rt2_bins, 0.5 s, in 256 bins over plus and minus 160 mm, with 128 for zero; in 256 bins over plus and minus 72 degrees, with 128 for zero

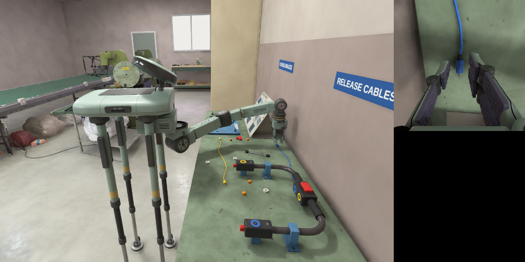R 882 137 46, 5 -1 -100, -99 10 -5, 30. Base. Camera 314 -1156 633, 2 93 -36, 100 -3 -2

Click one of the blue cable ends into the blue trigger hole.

0 129 126 110 128 133 128 192 128 128 128
